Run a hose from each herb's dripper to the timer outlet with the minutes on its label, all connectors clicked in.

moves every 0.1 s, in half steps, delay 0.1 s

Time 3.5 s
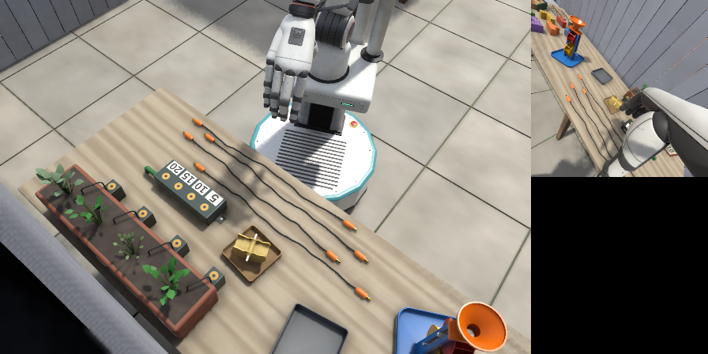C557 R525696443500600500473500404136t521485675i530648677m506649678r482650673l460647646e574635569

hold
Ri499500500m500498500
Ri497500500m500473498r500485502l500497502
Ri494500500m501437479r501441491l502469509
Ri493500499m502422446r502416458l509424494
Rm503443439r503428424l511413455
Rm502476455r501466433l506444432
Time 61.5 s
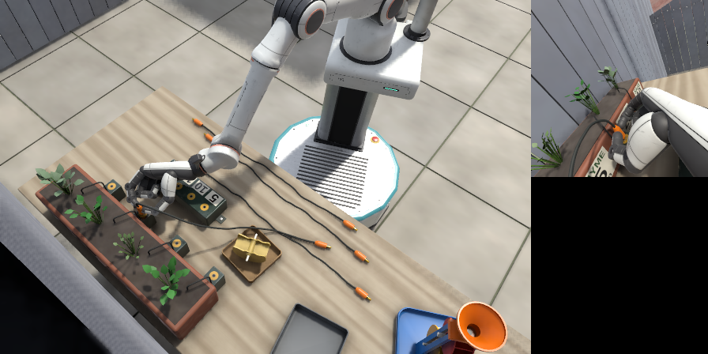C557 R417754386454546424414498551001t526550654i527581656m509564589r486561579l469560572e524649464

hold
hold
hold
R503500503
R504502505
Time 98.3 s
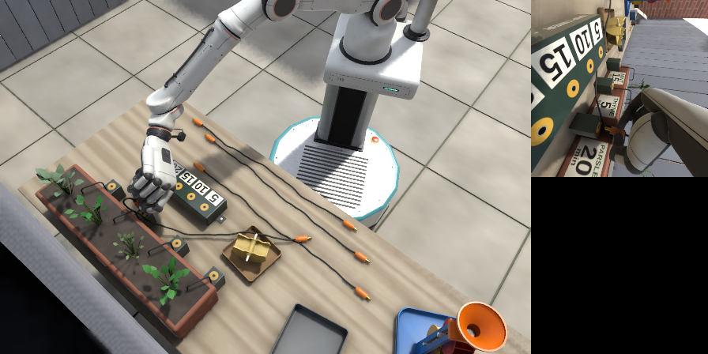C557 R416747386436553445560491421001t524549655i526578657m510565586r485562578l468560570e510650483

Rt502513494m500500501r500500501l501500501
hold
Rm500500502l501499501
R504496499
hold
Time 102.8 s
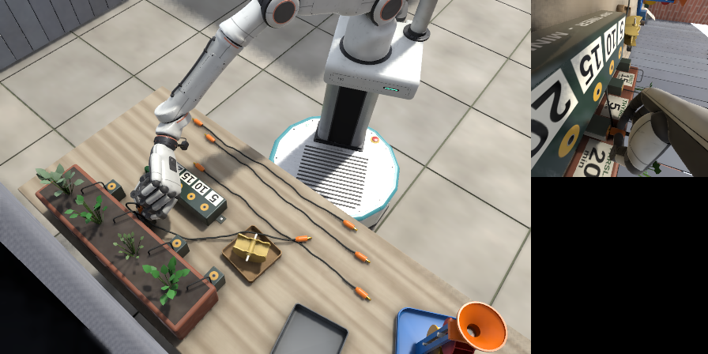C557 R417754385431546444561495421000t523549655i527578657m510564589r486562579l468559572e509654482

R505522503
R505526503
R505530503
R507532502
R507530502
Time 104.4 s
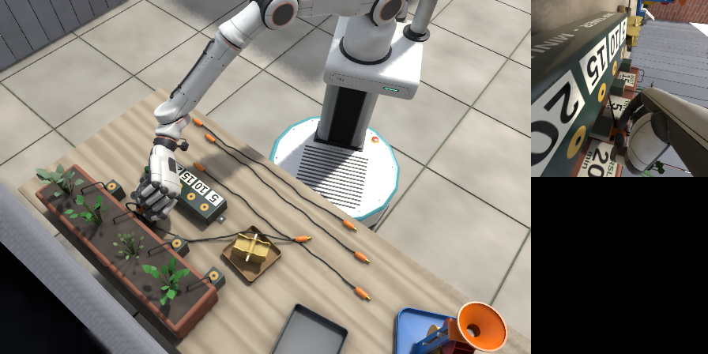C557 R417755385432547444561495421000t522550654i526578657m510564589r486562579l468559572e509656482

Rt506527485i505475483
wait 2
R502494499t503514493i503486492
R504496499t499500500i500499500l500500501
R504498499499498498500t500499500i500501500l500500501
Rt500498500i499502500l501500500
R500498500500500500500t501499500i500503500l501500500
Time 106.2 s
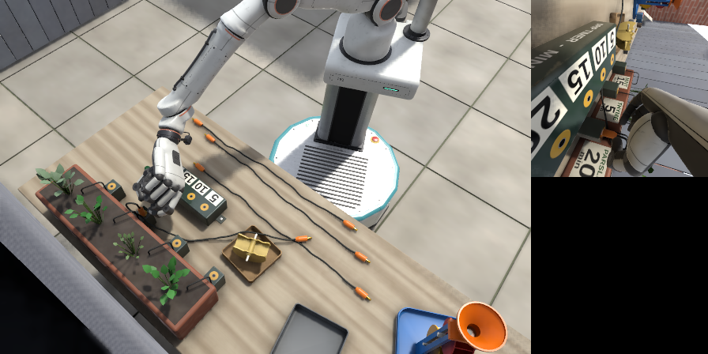C557 R420749388432547444561494421016t524540655i524594656m509562605r486558590l470556581e511648483

R538430530
R538420530r500499502l501500502
R537418526r500499502
R549434516
R562456506501502496500
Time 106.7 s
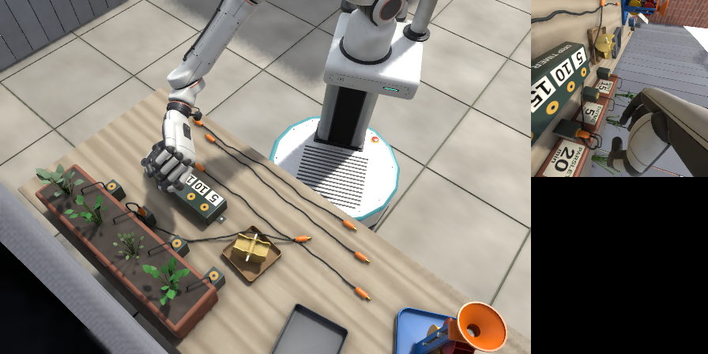C557 R432728396432547444561494421016t524540655i524594656m509561605r486557593l470556584e521624490

R584474493502506487500l500499500
R598482487503510476500
R602490483503514470500
R595494483502516466500
R587494484502516466500
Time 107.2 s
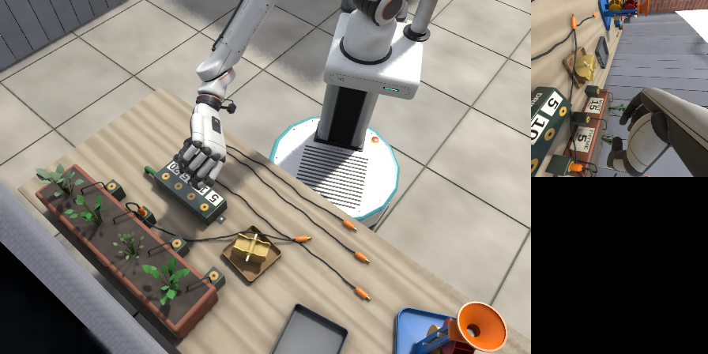C557 R454725394437560451551485415016t524540655i524594656m509561605r486557594l469555584e533612489

R577494485504516465500
R573494486504514465500
R571496487502514466500
R567496488503516468500
R565494488505516467500
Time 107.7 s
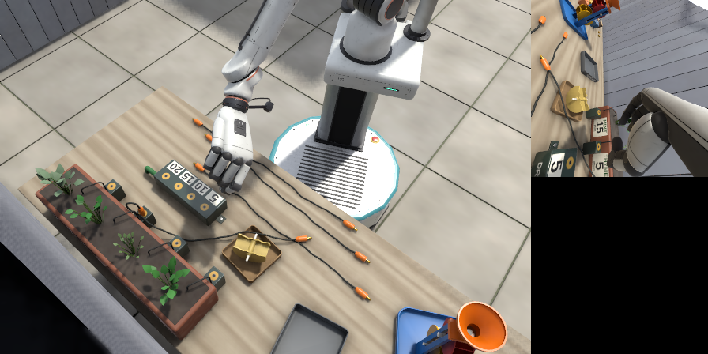C557 R477725390455581463528474408016t524540655i524594656m509561605r486557594l469555584e547603489

R564494489502514466500
R560496490502514466500
R559496488503516468500
R561496488505516467500
R562498489504514465500
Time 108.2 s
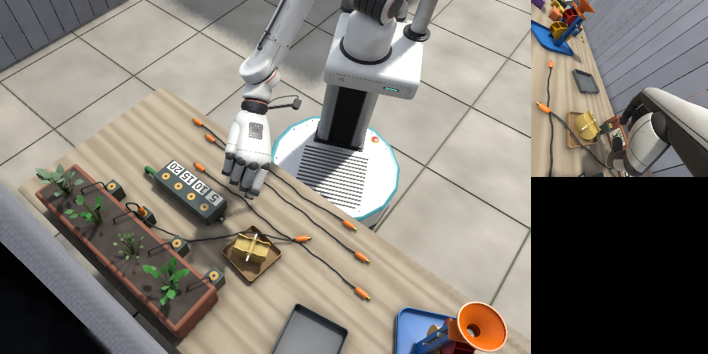C557 R495725387478593472505472404016t524540655i524594656m509561605r486557594l469555584e554600489

R558498491502514466500
R560498490502516466500
R560498490503516468500
R564498491502516466500
R564500491502516466500
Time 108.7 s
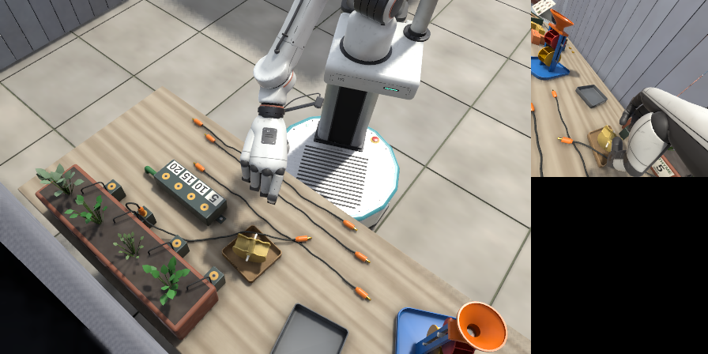C557 R513725384504597476482477404016t524540655i524594656m509561605r486557594l469555584e558598488

R566500490504516465500
R570502489504516465500
R572506488502516466500
R576516489502516466500
R576536489503514468500
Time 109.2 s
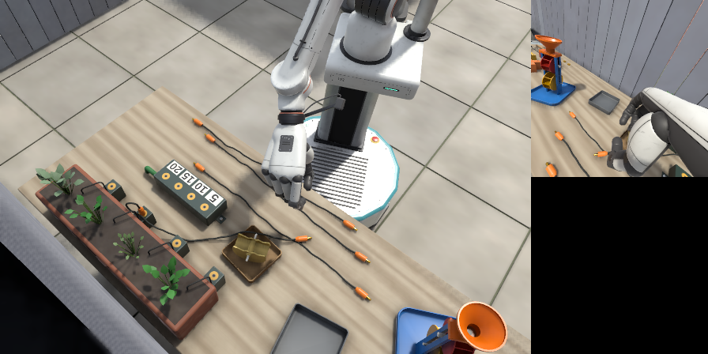C557 R532726382529593476464488408016t524540655i524594656m509561605r486557594l469555584e561597487

R572556488503514468500
R562578491503512474500
R546586494501508483500
R529568498500504492500
R513540500
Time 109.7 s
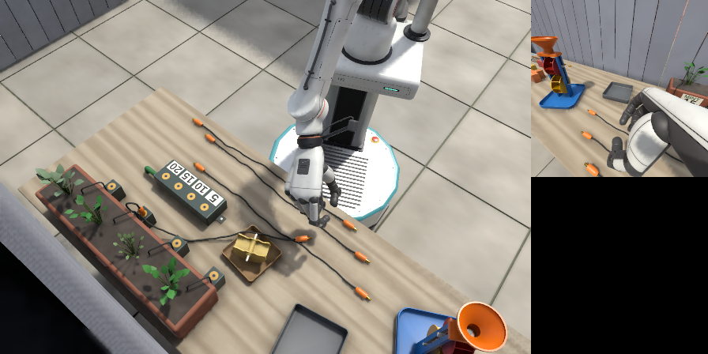C557 R549744379547585476453501412016t524540655i524594656m509561605r486557594l469555584e559604476

R504520501
R504512501498500501500
R502506501
hold
hold
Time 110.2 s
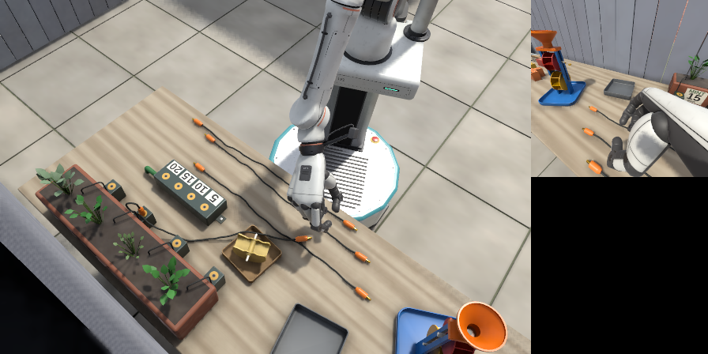C557 R550749379547585474452500412016t524540655i524594656m509561605r486557594l469555584e557608471

hold
hold
hold
R499498502
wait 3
R489504499501496504500t500501499i500498499
R479510498500490508500t501507497i501493497m500500497r500500497l501501498
R474512497500482513500t500502499i500497499m500501500r500500499l501500500
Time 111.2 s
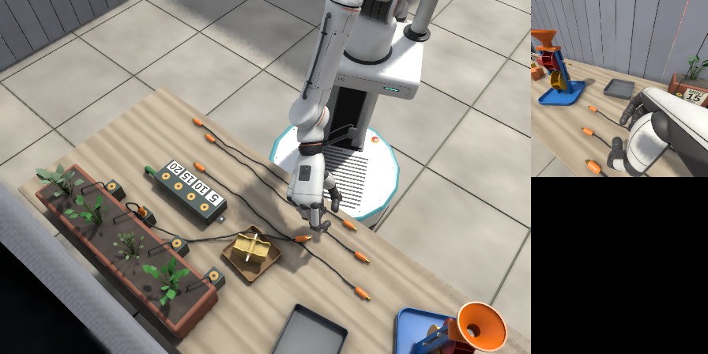C557 R548750378546586476454499411015t524541654i524593656m509561605r486557594l469555584e556609470

R476512497501476518500t501508498i501492498m500500497r500500497l501501498
R479510498502474520500t500499501i500500501m500500502r500500501l500500501
R482508497502472520500t500497502i500502502r500500502l500500501
R484508496502472520500i499504502
R484508496502474520500t500497501
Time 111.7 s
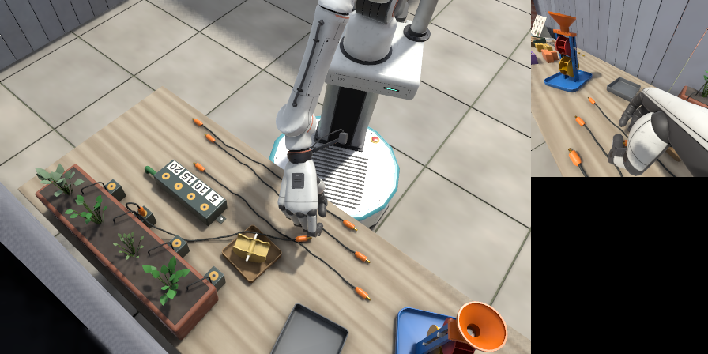C557 R542754378537592486475495403009t525545654i525589656m509561605r486557593l470556584e553612469

R487510498501474518500
R487510500501472518500
R487510498502472520500
R489512497500474521500
R491516499500474521500
